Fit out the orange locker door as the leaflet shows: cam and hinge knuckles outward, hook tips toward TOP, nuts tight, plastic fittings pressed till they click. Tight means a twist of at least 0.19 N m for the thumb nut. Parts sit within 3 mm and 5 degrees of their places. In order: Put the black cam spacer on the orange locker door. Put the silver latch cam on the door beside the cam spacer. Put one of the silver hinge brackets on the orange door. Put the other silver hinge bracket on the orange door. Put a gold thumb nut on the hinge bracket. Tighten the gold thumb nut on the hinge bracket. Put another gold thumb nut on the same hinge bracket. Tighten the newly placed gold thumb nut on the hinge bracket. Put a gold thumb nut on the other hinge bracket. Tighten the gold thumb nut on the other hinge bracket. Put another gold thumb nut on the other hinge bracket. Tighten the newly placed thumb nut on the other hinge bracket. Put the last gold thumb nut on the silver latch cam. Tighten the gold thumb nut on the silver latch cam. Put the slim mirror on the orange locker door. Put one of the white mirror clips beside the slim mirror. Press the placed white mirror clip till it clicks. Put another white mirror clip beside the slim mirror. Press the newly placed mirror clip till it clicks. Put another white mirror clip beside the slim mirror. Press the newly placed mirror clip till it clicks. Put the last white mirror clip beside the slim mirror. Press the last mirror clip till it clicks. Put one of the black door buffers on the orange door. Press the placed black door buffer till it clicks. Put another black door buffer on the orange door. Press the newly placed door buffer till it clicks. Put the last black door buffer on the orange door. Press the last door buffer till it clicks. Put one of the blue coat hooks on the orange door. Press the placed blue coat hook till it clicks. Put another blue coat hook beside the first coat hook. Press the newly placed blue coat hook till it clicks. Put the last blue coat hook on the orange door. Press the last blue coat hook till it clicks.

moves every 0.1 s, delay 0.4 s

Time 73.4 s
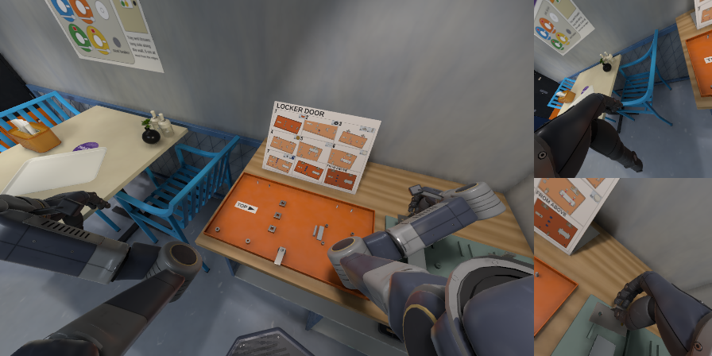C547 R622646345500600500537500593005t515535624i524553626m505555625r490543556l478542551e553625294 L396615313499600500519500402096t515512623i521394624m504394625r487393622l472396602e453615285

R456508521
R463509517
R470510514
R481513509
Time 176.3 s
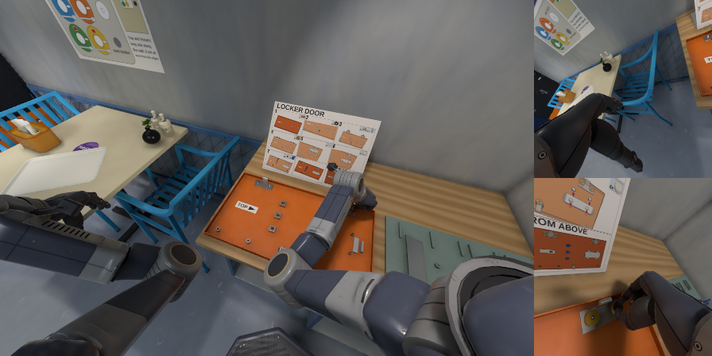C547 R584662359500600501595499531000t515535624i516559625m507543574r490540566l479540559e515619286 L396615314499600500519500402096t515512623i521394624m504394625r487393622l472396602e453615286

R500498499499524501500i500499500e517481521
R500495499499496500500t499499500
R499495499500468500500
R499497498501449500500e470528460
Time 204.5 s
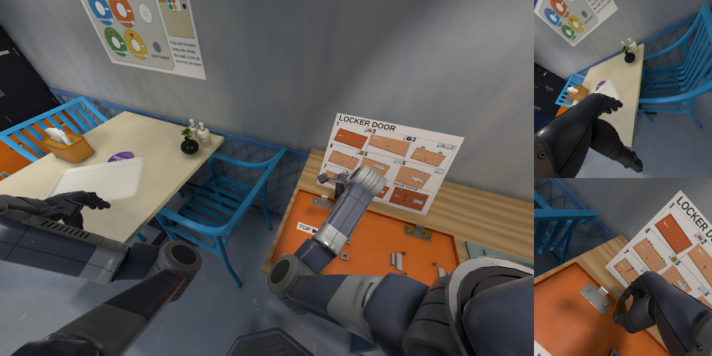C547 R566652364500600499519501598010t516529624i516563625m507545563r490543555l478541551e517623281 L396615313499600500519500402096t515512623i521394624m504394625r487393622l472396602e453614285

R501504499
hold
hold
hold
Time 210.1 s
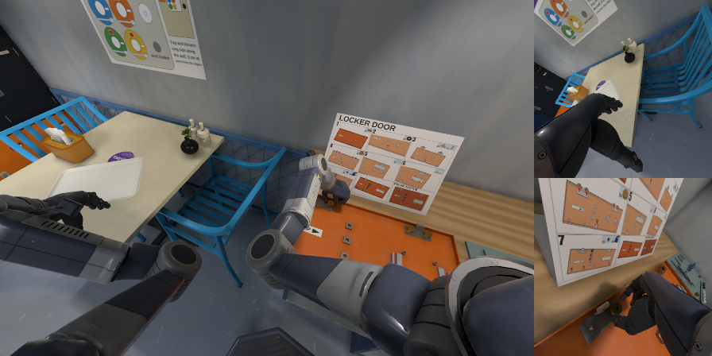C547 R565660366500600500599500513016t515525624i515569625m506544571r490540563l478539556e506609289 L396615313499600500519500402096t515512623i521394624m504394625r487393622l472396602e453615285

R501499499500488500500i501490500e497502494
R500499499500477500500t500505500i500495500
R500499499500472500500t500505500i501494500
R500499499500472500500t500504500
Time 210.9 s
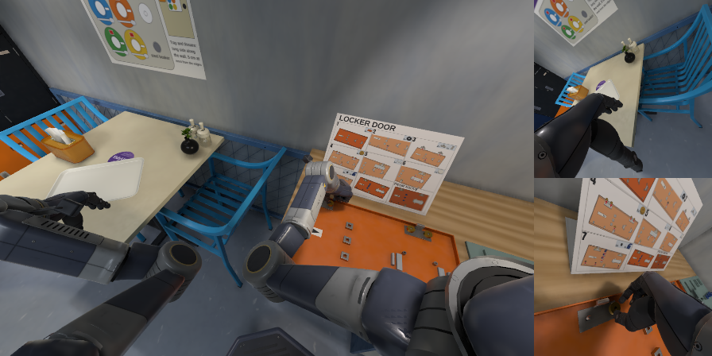C547 R564659366500600500586500551004t515533625i516560626m506544574r490540566l479539560e505613283 L396615313499600500519500402096t515512623i521394624m504394625r487393622l472396602e453615285

R501499499501472500500t500499500i500502500r500500501
R500499499501472500500
R500500499500471501500
R500501499500473501500
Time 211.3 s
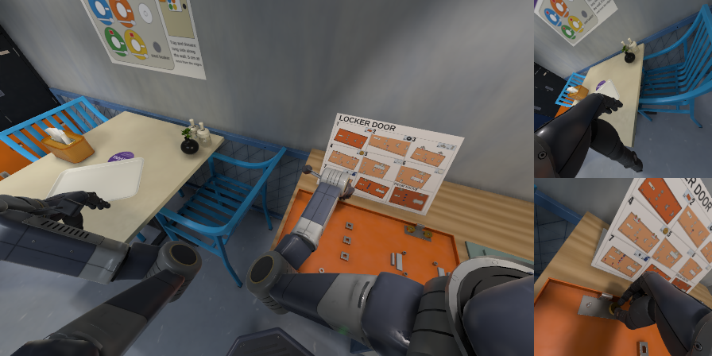C547 R565660366500600499557500582000t515536624i516556625m506544574r490540566l479539560e508618280 L396615313499600500519500402096t515512623i521394624m504394625r487393622l472396602e453615285

R500506499500484500500e510505504
R500511498500498500500e501501498
R499508499500520500500e486494494
R500506497499539501500e473484496
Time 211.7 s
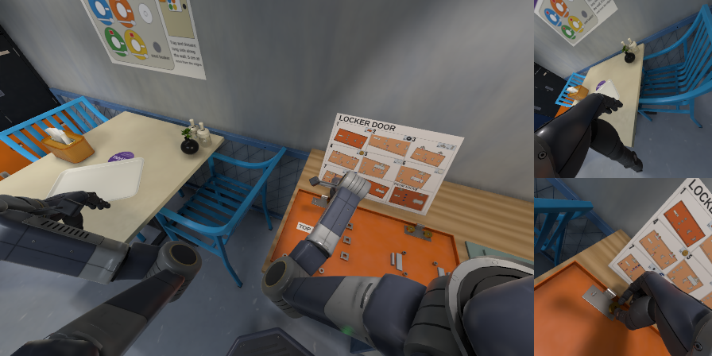C547 R565660366500600500522500597001t515535624i516558625m506544574r490540567l479539560e514622280 L396615313499600500519500402096t515512623i521394624m504394625r487393622l472396602e453615285

R500506497499546501500
R500506498499546500500i499501501
R500507498498545500500
R500507497498546501500
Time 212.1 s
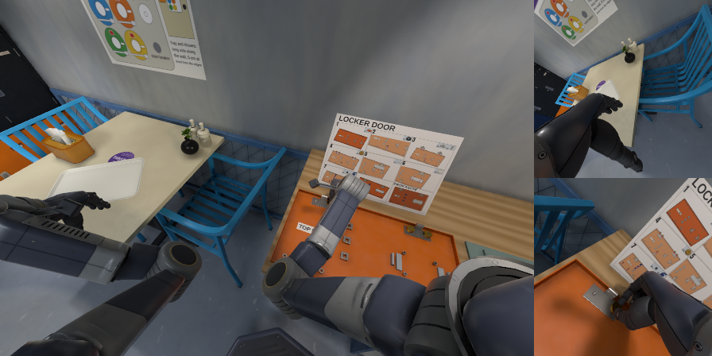C547 R564662367500600501534499594000t515535624i516557625m506544574r490540567l479539560e514622280 L396615313499600500519500402096t515512623i521394624m504394625r487393622l472396602e453615286

R501507497499547501500
R501507497499550500500
R500507497498555500500
R500507498499558501500i499503500
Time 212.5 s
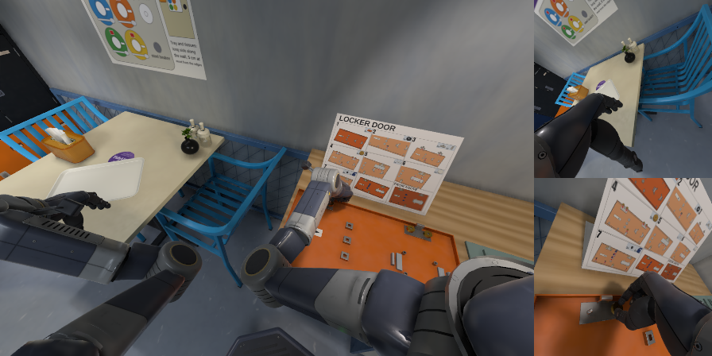C547 R565661367500600501590500543001t515535624i516558626m506544574r490540567l479539560e504610285 L396615314500600500519500402096t515512623i521394624m504394625r487393622l472396602e454615286

R500507498500559501500e542470552
R500503498499545501500i499503501e539474540
R499497500499522501500t500501500i499503501r500500499
R500495499t500506498i500497499m500500499r500500498l500500499
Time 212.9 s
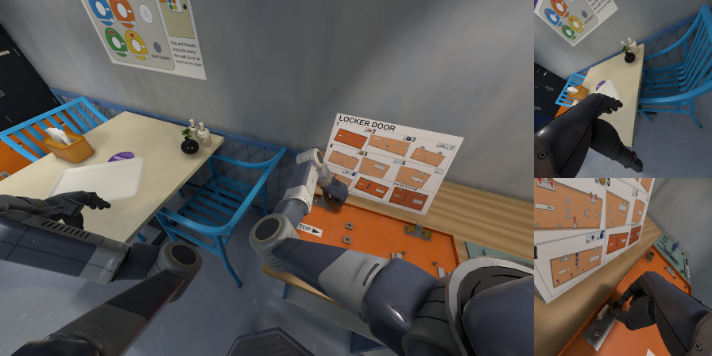C547 R565661366501600501597499475000t515535624i516557625m506544574r490540567l479539560e508604296 L396615314500600500519500402096t515512623i521394624m504394625r487393622l472396602e454615286

Rt500501500i500501500m500499500r500500499l501500500
Rt500499501i500501501
R500498499m500500501r500500501l500500501
hold
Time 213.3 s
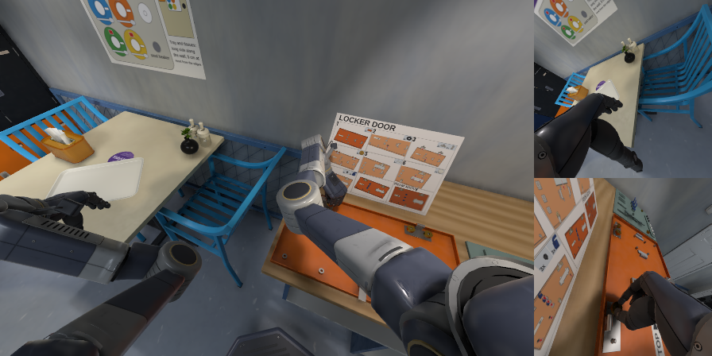C547 R564661365500600499571499430000t515536624i516558625m506544574r490540566l479539560e521594311 L396615313499600500519500402096t515512623i521394624m504394625r487393622l472396602e453615285

hold
R500500499501475500500
R500500499501451501500e459524460
R499498498500443500500
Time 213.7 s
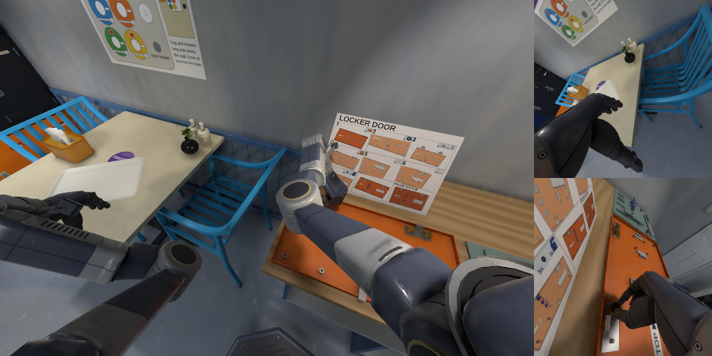C547 R564660366500600500571500430000t515536625i516558626m506543574r490540566l479539560e521594311 L396615313499600500519500402096t515512623i521394624m504394625r487393622l472396602e453615285

R500498498500442499500e472525454
R501499499501445499500
R502499499501450499500e493522468
R502500500500453499500e505525475
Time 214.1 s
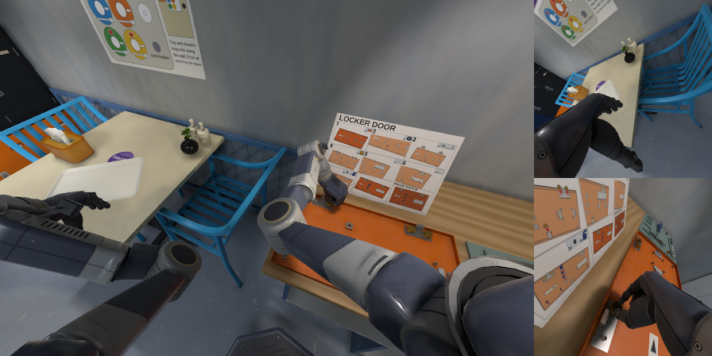C547 R564661366499600500595501470000t515536625i516558626m506544575r490540566l478539560e512599302 L396615313499600500519500402096t515512623i521394624m504394625r487393622l472396602e453615285

R501500500500454500500
R500499499500455500500
R500499499500454500500
R500500499500452500500
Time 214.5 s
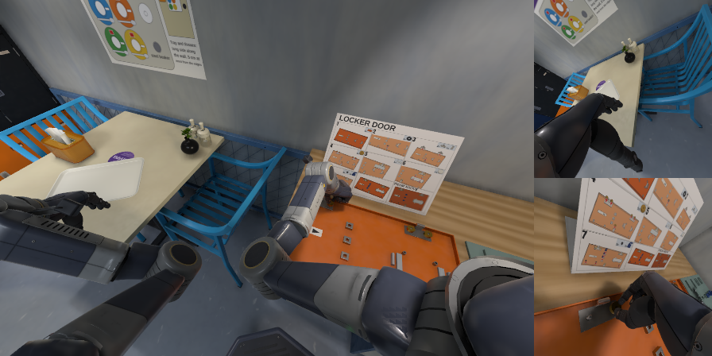C547 R564660366500600500588500548000t515536625i516558626m506544575r490540566l478539560e503610285 L396615313499600500519500402096t515512623i521394624m504394625r487393622l472396602e453614285

R500504499501464501500
R500509498500484501500
R499509498500509501500
R499505497500532501500
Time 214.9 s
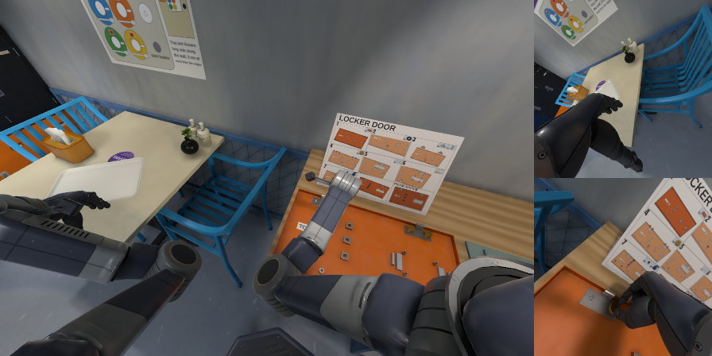C547 R565660366501600500527500596000t515536625i516558626m506544575r490540566l478539560e513621280 L396615313499600500519500402096t515512623i521394624m504394625r487393622l472396602e453615285

R500506497499545501500
R500506498498547501500i500500499
R499506498498546500500
R499506498498546500500
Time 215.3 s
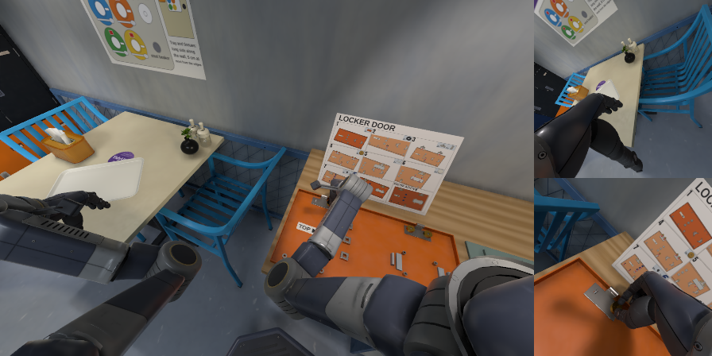C547 R565662366500600501527499596000t515536625i516558626m506544575r490540566l478539560e515623280 L396615313499600500519500402096t515512623i521394624m504394625r487393622l472396602e453615286

R499506498499546501500t501499500
R500505498499548500500
R500505499499553500500e515478540
R500505499499557500500t502499500e525473548
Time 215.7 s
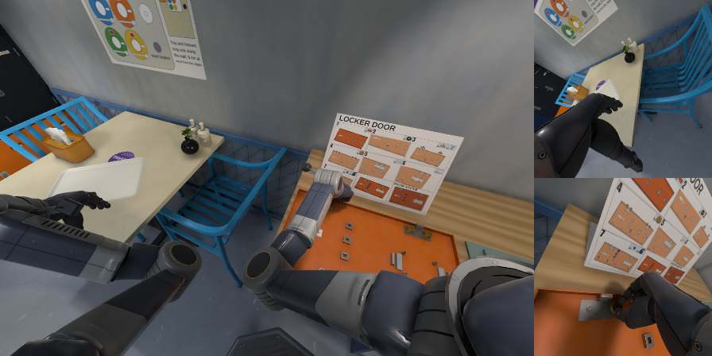C547 R565662366500600500582500557000t514536624i516559625m506544575r490540566l478539560e505614282 L396615314499600500519500402096t515512623i521394624m504394625r487393622l472396602e453615286

R500505499499559500500i499499501e539471551
R500504499500553500500e544473546
R501499499500532500500
R500495500500505501500
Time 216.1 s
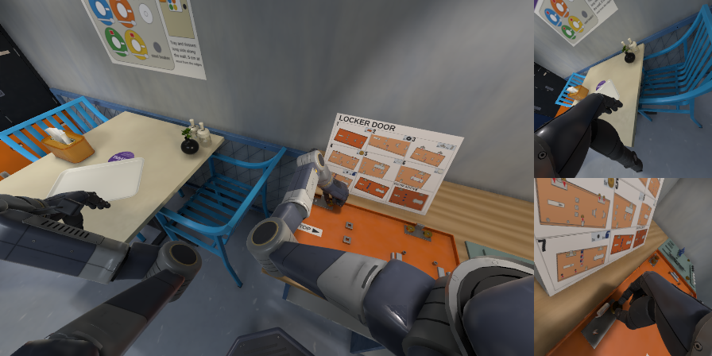C547 R565662366500600500596500473000t514536624i516559625m506544575r490540566l478539560e510602300 L396615314500600500519500402096t515512623i521394624m504394625r487393622l472396602e453615286

R500495499500475501500
R500496498500453500500t499500500
R500497498500444500500e464525454
R500498498500443500500i500500499
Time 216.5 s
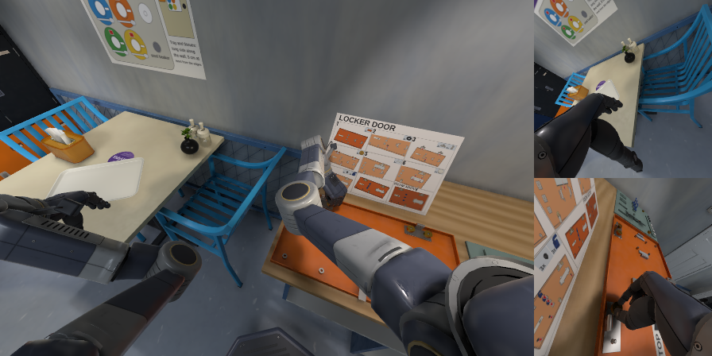C547 R564661366500600500573500431000t516535624i516558626m506544575r490540566l478539560e520595311 L396615313499600500519500402096t515512623i521394624m504394625r487393622l472396602e453615285

R501499499500446499500
R502500500500450499500i500501500e496524467
R502500499500453500500
R501499499500455500500e509520483
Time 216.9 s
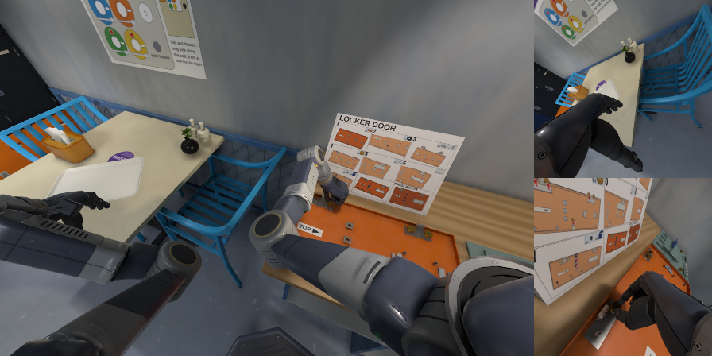C547 R564660366499600500600501494000t515535624i516558626m506544575r490540566l478539560e508603297 L396615313499600500519500402096t515512623i521394624m504394625r487393622l472396602e453615285

R500499499501455500500
R500500499500453500500
R500500500500453500500
R500504499500466501500
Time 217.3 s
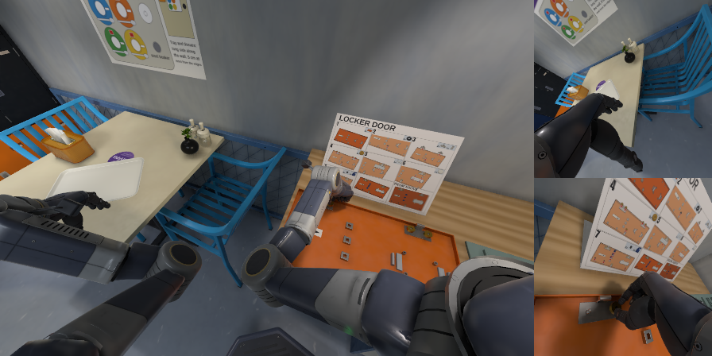C547 R565660366500600499577501564001t515535624i516558626m506544575r490540566l478539560e504612282 L396615313499600500519500402096t515512623i521394624m504394625r487393622l472396602e453615285

R500510498
R499509498500511501500e492497496
R499505497500534501500e475486496
R499505497499545501500
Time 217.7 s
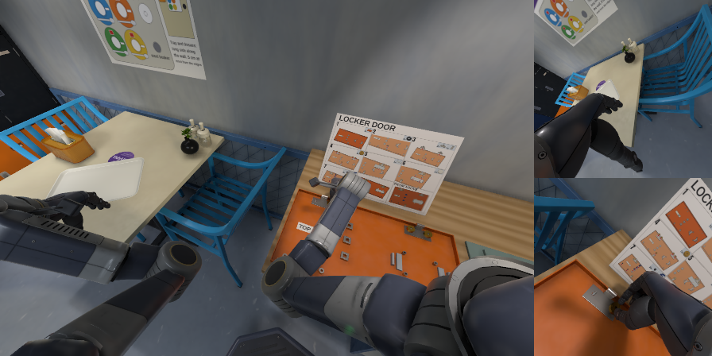C547 R565661366501600500516500599001t515535624i516558626m506544575r490540566l478539560e516623280 L396615313499600500519500402096t515512623i521394624m504394625r487393622l472396602e453615285

R499505498499546500500t501500500
R499506498498544500500
R500506498498544501500
R500506498499546501500t501500501
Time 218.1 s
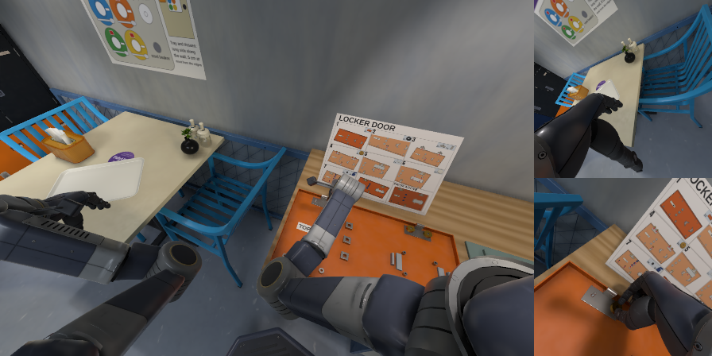C547 R565662366500600501545499589000t515536624i516558626m506544575r490540566l478539560e512621279 L396615314499600500519500402096t515512623i521394624m504394625r487393622l472396602e453615286

R500506498499549501500
R500506498499553501500
R500506498499557500500
R500506499499559500500e538470552
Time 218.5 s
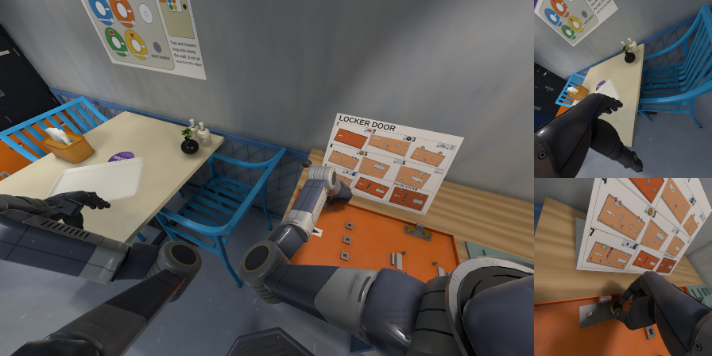C547 R565662366500600501594500534000t515535624i516558625m506544575r490540566l478539560e504609286 L396615314499600500519500402096t515512623i521394624m504394625r487393622l472396602e453615286

R501505499499553501500e544468549
R501504499499532501500e532481529
Re514495510
R500504498500502500500t501500499i499501500
